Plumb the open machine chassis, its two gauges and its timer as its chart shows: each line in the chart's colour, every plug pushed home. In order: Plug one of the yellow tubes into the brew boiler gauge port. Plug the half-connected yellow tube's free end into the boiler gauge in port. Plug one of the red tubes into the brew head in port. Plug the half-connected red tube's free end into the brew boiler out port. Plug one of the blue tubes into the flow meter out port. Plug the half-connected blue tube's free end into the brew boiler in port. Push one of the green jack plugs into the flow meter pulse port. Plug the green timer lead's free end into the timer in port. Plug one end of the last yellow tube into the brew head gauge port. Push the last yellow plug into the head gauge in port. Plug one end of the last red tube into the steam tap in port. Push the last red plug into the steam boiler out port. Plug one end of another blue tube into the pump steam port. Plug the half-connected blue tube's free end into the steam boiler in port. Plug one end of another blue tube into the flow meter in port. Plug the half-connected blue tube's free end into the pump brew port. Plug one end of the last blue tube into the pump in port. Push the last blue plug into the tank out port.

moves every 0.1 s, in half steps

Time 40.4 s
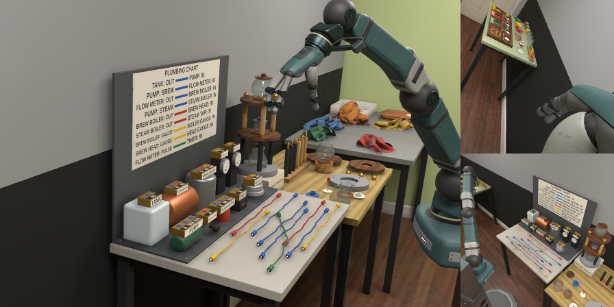C516 R539560559500600500413500451096t515488623i521606624m504606625e627558612

hold
hold
Re507490505
Re512478507
Re518470509
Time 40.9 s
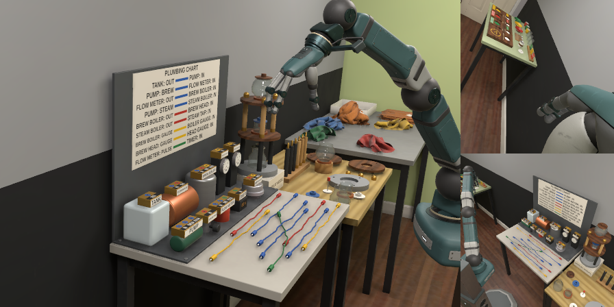C516 R539560558500600500413500451096t515488623i521606624m504606625e628556612

R500502500e519464512
Re521460512
Re521456512
Re521452512
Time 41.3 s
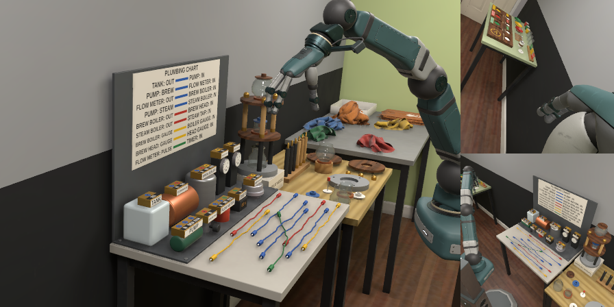C516 R539561558500600500413500451096t515488623i521606624m504606625e632548614

Re521448512
Re519446512
Re517446511
Re517446511
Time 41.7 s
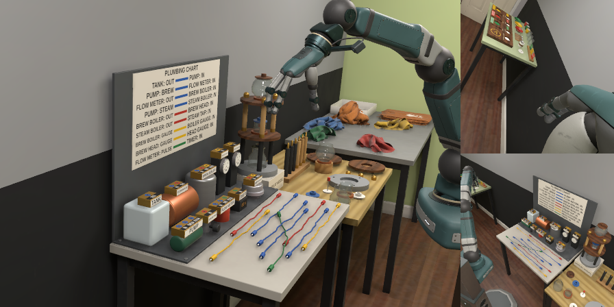C516 R539561558500600500413500451096t515488623i521606624m504606625e636537616

Re514446508
Re512446507
Re510448506
Re509450505
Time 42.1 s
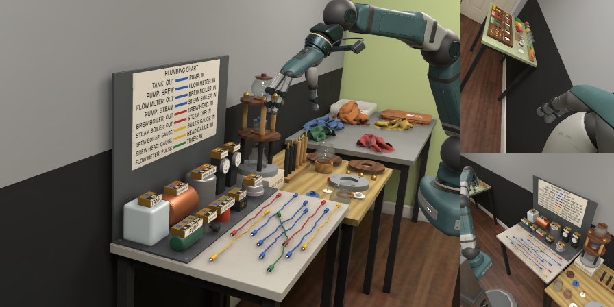C516 R539561558500600500413500451096t515488623i521606624m504606625e638526618

Re507452505
Re507452505
Re505452504
Re504452501
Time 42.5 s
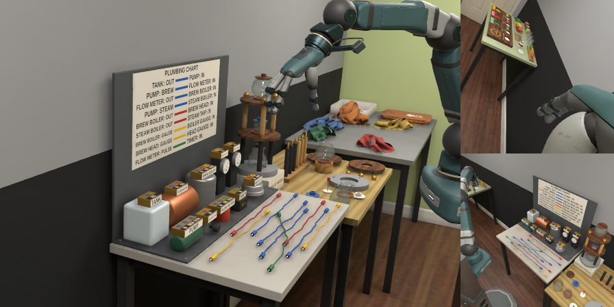C516 R539561558500600500413500451096t515488623i521606624m504606625e639516619

Re502458501
Re502464501
Re502468501
Re500472500
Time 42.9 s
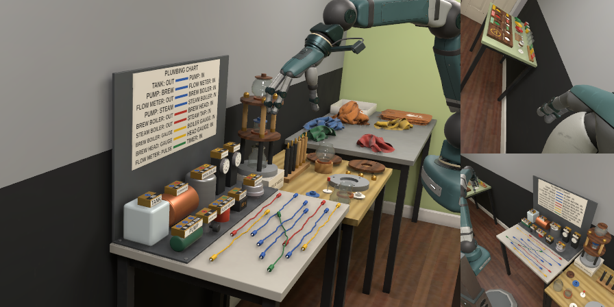C516 R539561558500600500413500451096t515488623i521606624m504606625e640508619

R501498503e500478500
Re500482500
R500498500
hold
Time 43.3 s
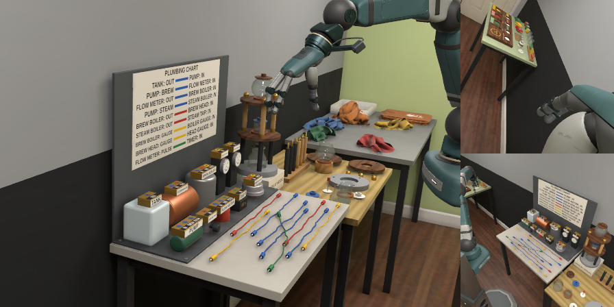C516 R539561559500600500413500451096t515488623i521606624m504606625e640504619

hold
hold
hold
B500500495
B500500483
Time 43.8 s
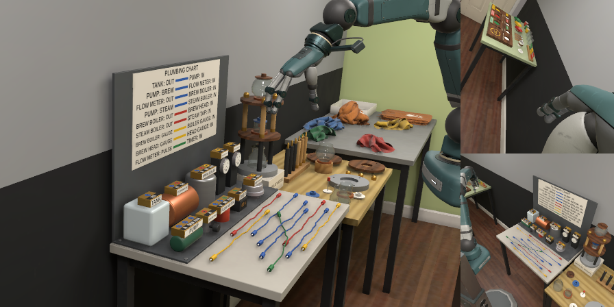C516 R538560560500600500412500452096t515488623i521606624m504606625e640505619

B500500465
R499500504 B500500449
R498500506 B500500437
B500500431
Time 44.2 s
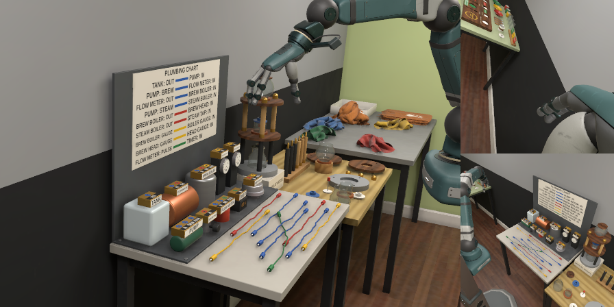C516 R528561584500600500406500466096t515488623i521606624m504606625e638505625

B500500429
R500498500 B500500432
B500500440
B500500452
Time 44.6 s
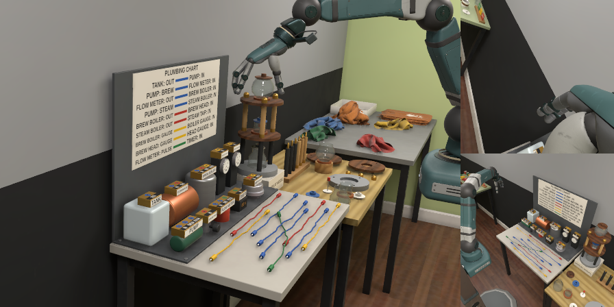C516 R521560614500600500401500484096t515488623i521606624m504606625e637505635

B500500468
R503500499 B501500485
R501500496 B507500497
B521500501
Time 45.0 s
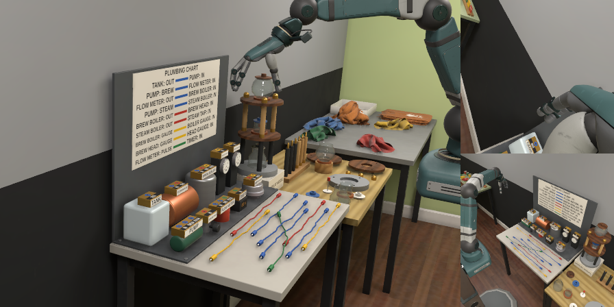C516 R520560621500600500401500488096t515488623i521606624m504606625e636505639

B537500501
B550500500
B557500500
B559500500
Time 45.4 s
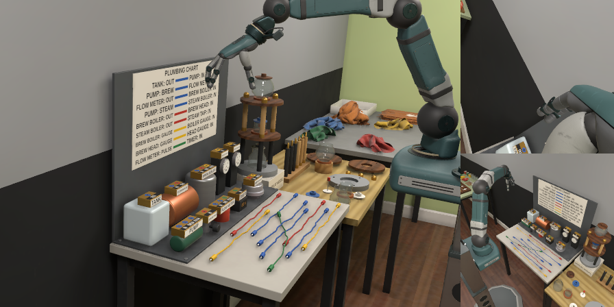C516 R500561631500600500401500488096t515488623i521606624m504606625e619505647

B555500500
B546500500
B532500500
B516500500
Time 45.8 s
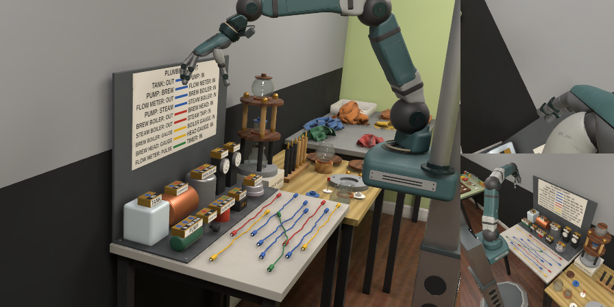C516 R484561639500600500401500488096t515488623i521606624m504606625e602505656

hold
hold
hold
hold
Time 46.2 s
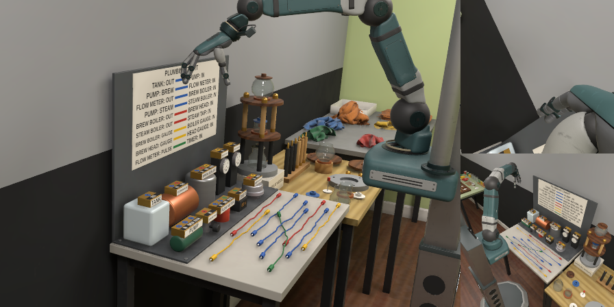C516 R485560639500600500401500488096t515488623i521606624m504606625e601505657

hold
hold
hold
Ri499500500m500496500
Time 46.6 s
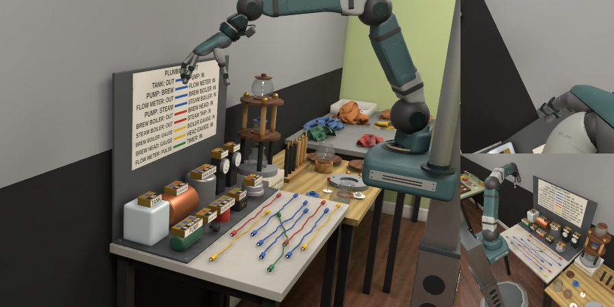C516 R485560639500600500401500488096t515488623i521606624m504606625e601505657

Ri497500500m500476497
Ri496500500m501450480
Ri495500500m502446456
Rm502466457
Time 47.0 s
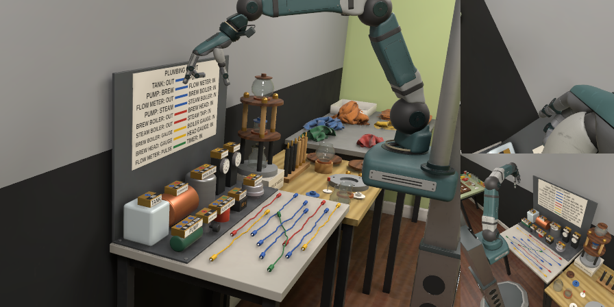C516 R485560639500600500401500488074t515488623i516605624m505549594e601505657

Rm501488474
hold
Rm500499495
hold
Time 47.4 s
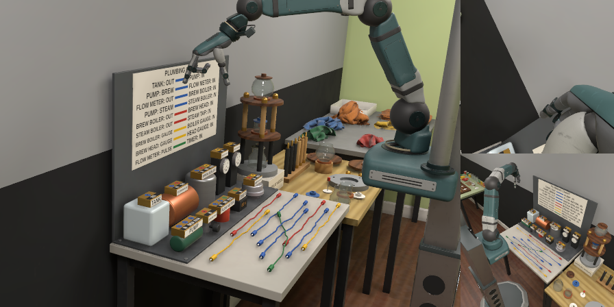C516 R485560639500600500401500488072t515488623i515605624m506544576e601505657

hold
R501502503t500501501i500498501
R511508511t500512501i500483499
R523518519502500501500
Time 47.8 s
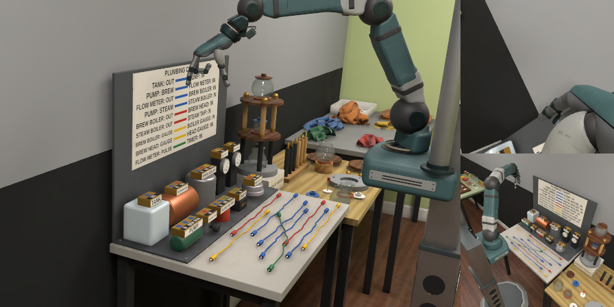C516 R486562640500600501401500488061t515493624i515594625m506544575e602504657

R540530535504500501500t500512501i500487495
R554540549506498500500t500507499i501487483
R564548561508500501500t500504498i501489485
R569554565508500501500t500506493i501491490
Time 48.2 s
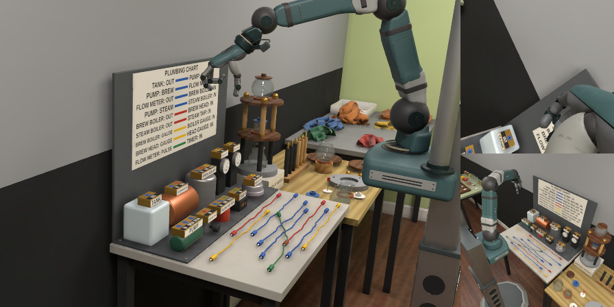C516 R498571650499600505401499488041t515504624i516577609m506544575e612500659

R572558568508500501500t500511485i501491497
R572558568508502501500t500511484i500495500
R572558568508502501500t501510488i501495500
R572558568509502499500t501509495i500496500
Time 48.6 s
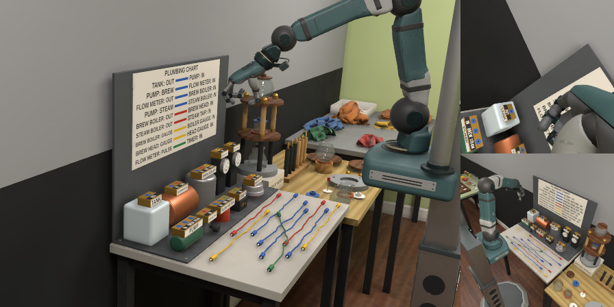C516 R513583664497599511401499489024t516518607i517570608m506544575e623497662

R572558568509504499500t501510498
R572558570509506499500t500502499i500497499m500500499
R572558570509506499500t501509497i502489495m500500497
R572558570509506499500t501502500i500500501m501500500
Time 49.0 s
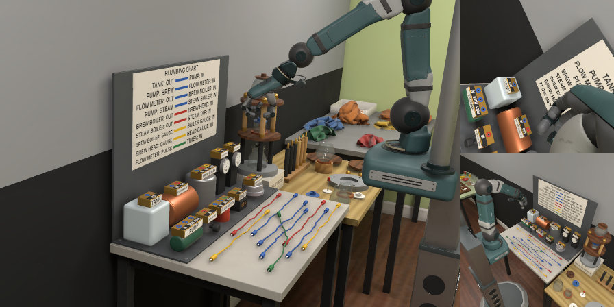C516 R528595678498598517400499493011t517527605i518562605m506543573e631496662

R571558572511508500500i499503502m500500501
R569558571509510499500t500499501
R563558575510510497500i500502500
R557560582510512497500
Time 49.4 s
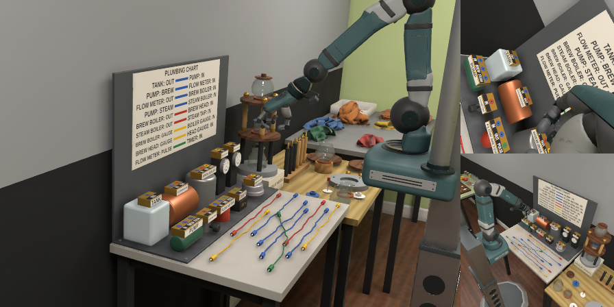C516 R542607692500597524400500500014t517527606i517567608m506543574e633496663

R547560589510514497500
R540560592510514497500
R539558594510514497500
R543558594510516497500
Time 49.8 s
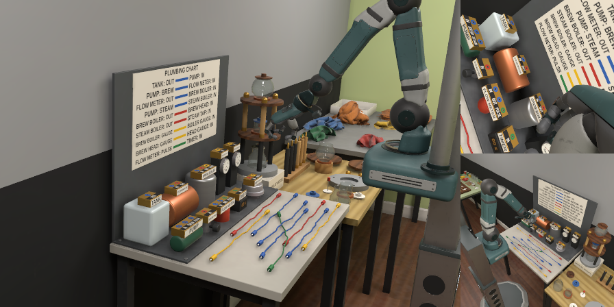C516 R550619710505595530401502510014t517527606i517567608m506543574e625497668

R553556591510516497500
R562554586508516495500
R564552584508518495500
R567554583508518497500
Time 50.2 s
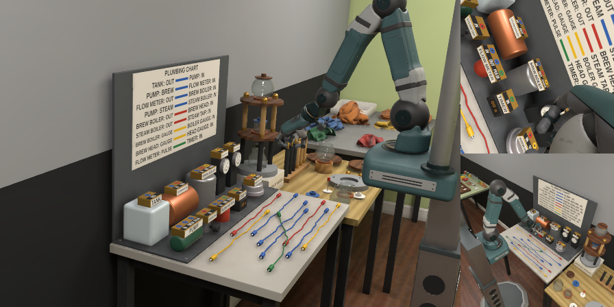C516 R562630726511593534403504522014t517527606i517567608m506543574e618500678

R570554580508518495500
R573554577508518495500
R577552572508518495500
R581552567507518494500
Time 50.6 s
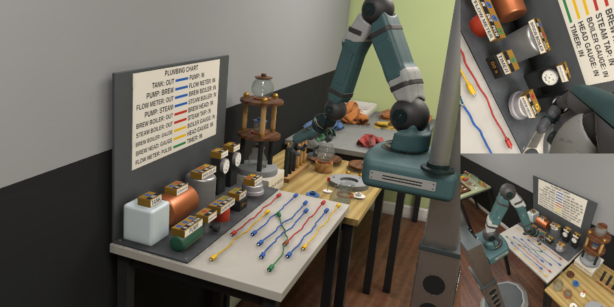C516 R577641741519591537406505535014t517527606i517567608m506543574e613506692

R585554564507518494500
R585554563507518494500
R588556555507518492500
R591556548505516491500
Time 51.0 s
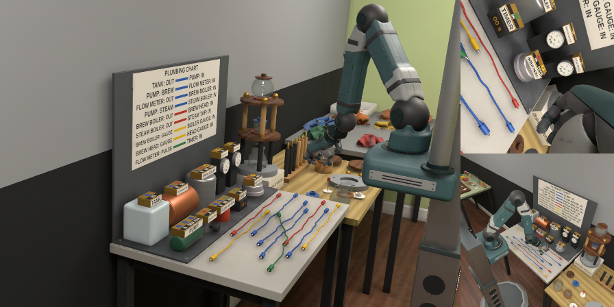C516 R595652752528588537412508547014t517527606i517567608m506543574e614514707

R595558538505516491500
R594560534505516491500
R586564533505514491500
R573568534505512493500
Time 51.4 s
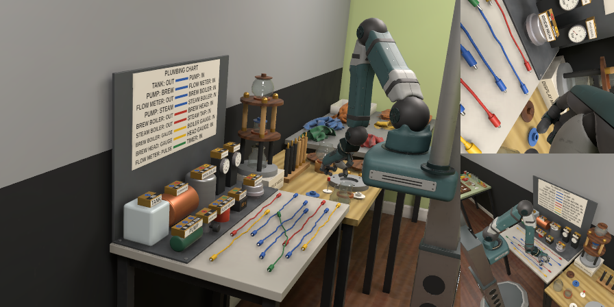C516 R613665758537585537418511556014t517527606i517567608m506543574e619525722

R549566527504508495500
R528562517501504496500
R512546507501502498500
R504532501
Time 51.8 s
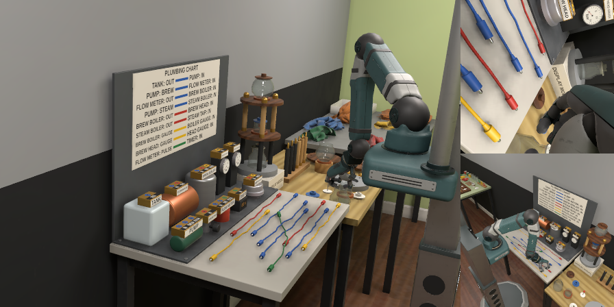C516 R618676761540584537420512559014t517527606i517567608m506543574e621537732

hold
R501506498
hold
R500500500
R499500502
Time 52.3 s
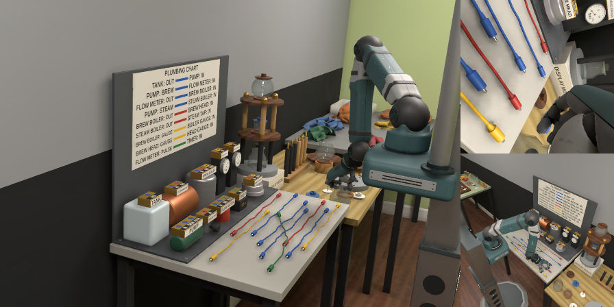C516 R618678761540584537420512559014t517527606i517567608m506543574e621540734

R500510500
R500522500
R500536500
R499544502
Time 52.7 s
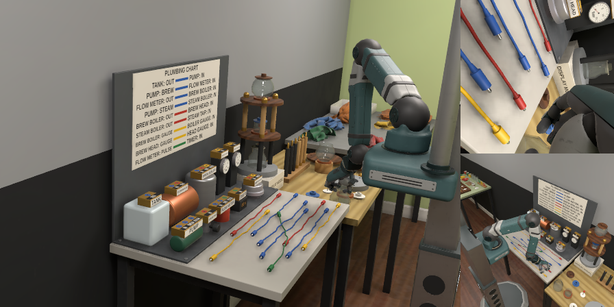C516 R618682761540584537420512559014t517527606i517567608m506543574e620544736

R498546499
R498540499
R498530499
R500520500
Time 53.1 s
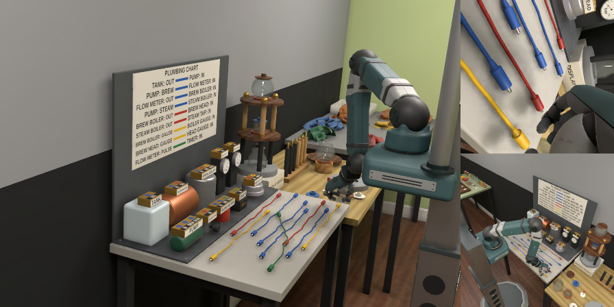C516 R618690761540584536420512559014t517527606i517567608m506543574e619553739

R500510500
hold
hold
R498508499
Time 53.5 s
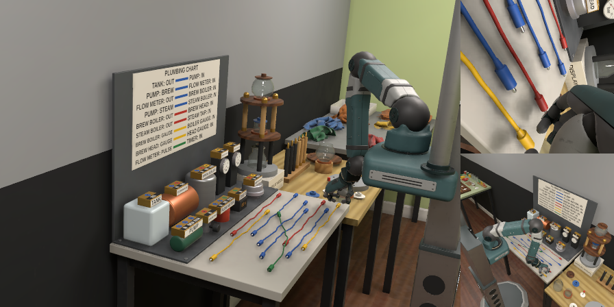C516 R618691761540584537420512559014t517527606i517567608m506543574e619554740

R497516501501498498500
R499520502
R500516500
R501514498
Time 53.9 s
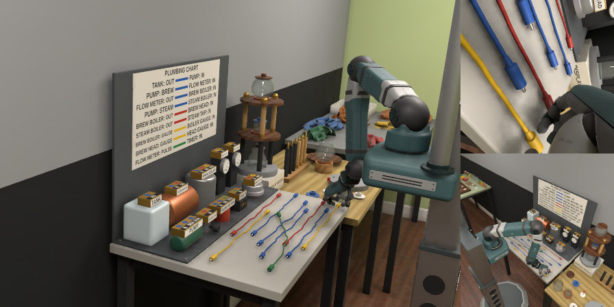C516 R618695761540584537419513558014t517527606i517567608m506543574e619558741

R500512500
R500508500
R500506500
R501506498500500500500
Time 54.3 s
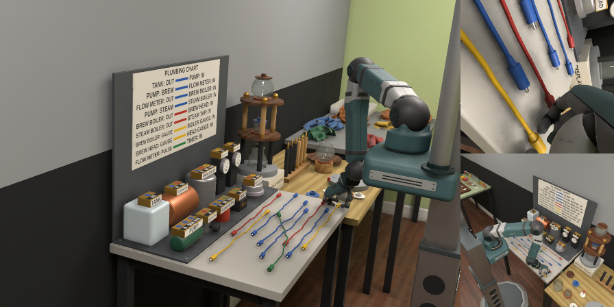C516 R618696762539584538419512558013t517527606i518566606m506543574e619559741

hold
Ri499502502
Rt500505500i500497502
hold
Ri500496501
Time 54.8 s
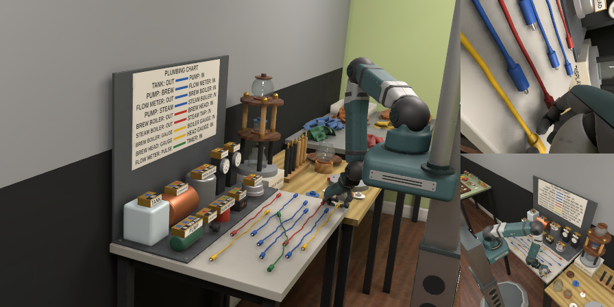C516 R617696762539584538419511558009t517530606i518564608m506543574e618559741

Rt500502500i500495500
Rt500502500
Rt500502500i500495500
Rt500497500i500496500
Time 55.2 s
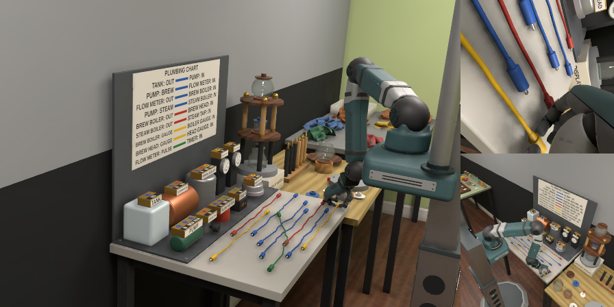C516 R617696762539584538419511558005t517533606i518561607m506543574e618559741

Ri500496500
Rt501500500i500499500
Rt500504499i500498499m500500498
Rt501506498i501497499m500500497
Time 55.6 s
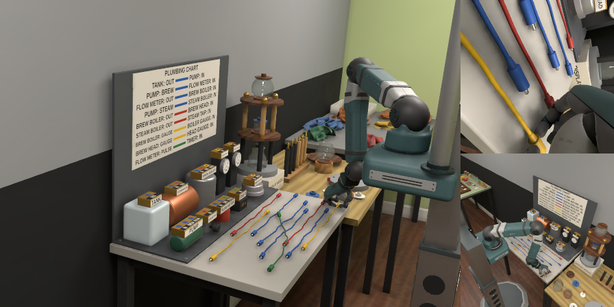C516 R618696761539584538419511558005t518532606i518560607m506543574e618559741

Rt501506498i501496499m500500497
Rm500500497
Rt500504499i501495499m500500497
Rm500500497
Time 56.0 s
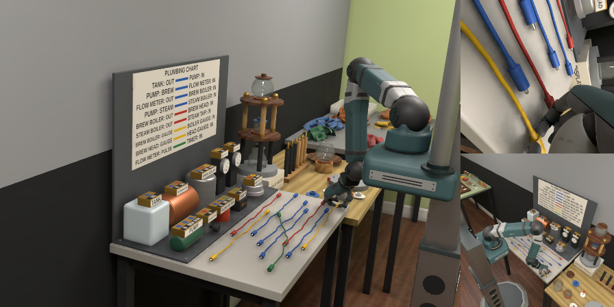C516 R618696761539584538419511558002t518534606i518559607m506544570e618559741

Rm500500497
Rm500500497
R504504500t500506497i501492497m500500497
R503490499498500499500t501513493i502487493m500501498
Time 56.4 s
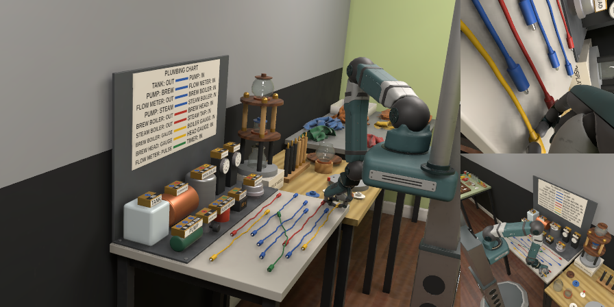C516 R618696761539584538419512558002t518534606i518559607m506544565e618559741

R503474499499502502500t502519489i504481488m500501498
R498456499502508507500t502518490i504483489m500501498
R494450498501514515500t501515492i503485491m500501498
R491450496502522524500t500510494i502489494m500501498
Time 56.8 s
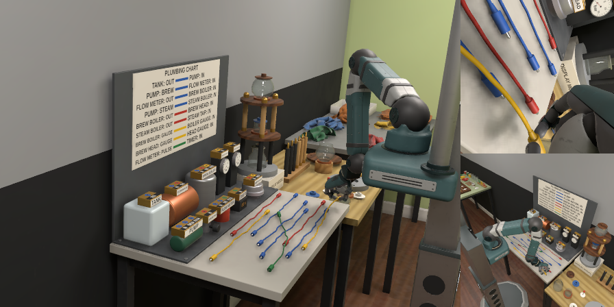C516 R617687761536587535423506564003t518534606i519559608m506545563e619552739

R489452496501528530500t500509495i502490495
R486454497503534537500
R484456496503536542500
R483458494503536544500t500510495i501490494
